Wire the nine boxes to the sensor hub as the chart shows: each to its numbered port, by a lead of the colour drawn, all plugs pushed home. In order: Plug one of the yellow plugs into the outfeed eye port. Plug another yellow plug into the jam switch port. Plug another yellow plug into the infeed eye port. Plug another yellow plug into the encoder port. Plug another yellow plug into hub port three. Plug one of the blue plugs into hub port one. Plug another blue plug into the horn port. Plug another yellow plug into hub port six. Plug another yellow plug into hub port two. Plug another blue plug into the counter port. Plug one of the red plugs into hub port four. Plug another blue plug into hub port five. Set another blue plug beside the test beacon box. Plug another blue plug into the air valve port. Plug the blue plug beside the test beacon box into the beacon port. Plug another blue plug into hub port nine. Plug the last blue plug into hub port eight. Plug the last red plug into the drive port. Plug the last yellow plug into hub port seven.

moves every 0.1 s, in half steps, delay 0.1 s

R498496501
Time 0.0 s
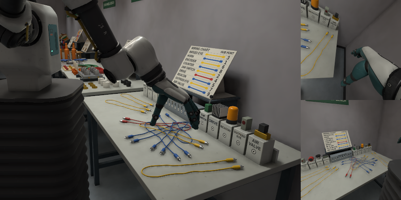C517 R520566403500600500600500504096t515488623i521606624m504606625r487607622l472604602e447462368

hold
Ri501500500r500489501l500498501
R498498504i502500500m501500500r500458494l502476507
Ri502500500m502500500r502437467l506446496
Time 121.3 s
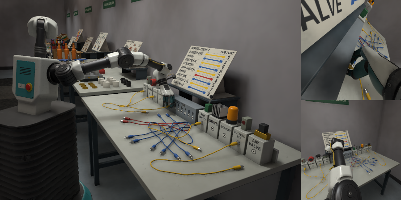C517 R536620606502600502545501411024t515527624i523566626m507566625r490541560l478540555e465541581

R496492498t500501500r500500502l500500502
R496478498r500500502
R491462494
R459452480r500499501l501500501
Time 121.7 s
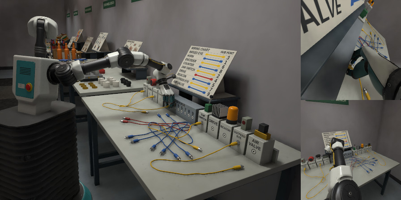C517 R536619606502600502545501411023t515528624i523566626m506566625r490541564l478540558e465540581

R422454462498500501500r500499501
R402468454498500504500r500499501
R405486454
R439496472498502504500
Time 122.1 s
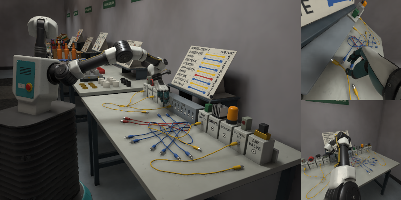C517 R524611599501600501545501411023t515528624i523566626m506566625r490540565l479539559e464531565

R473498490
hold
R497498500498500501500
hold
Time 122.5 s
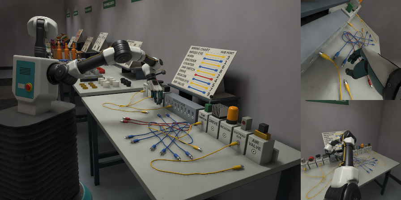C517 R516611596500600501544500410023t515528624i523566626m506566625r490540566l479539559e464531558

hold
hold
R495496506500488500500
R495496518500472500500
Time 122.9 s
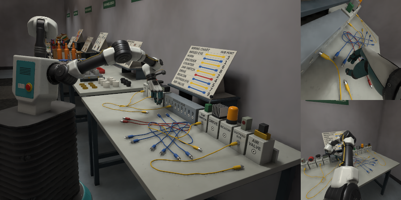C517 R516611596500600500544500410023t515528624i523566626m506566625r490540566l479539559e464531558

R494498533502446499500
R493498549502426499500
R490500556500414500500
R491498560500410500500
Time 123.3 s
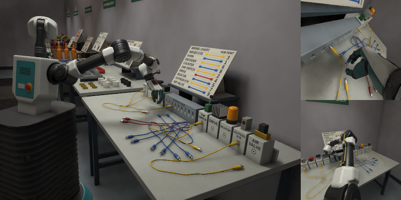C517 R516611602499600500571501430023t515528624i523566626m506566625r490540566l479539559e463529556

R491500560502408499500
R492500559502410499500
R492500559502410499500
R493498556502414499500
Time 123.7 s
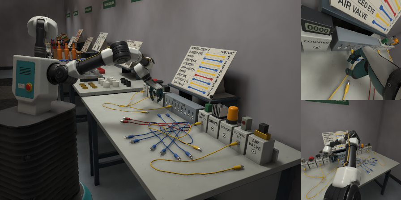C517 R514612614499600499599501486023t515528624i523566626m506566625r490540566l479539559e463532549

R494498543502432499500
R495498528502456499500
R496496512503480500500
R498496504503494500500
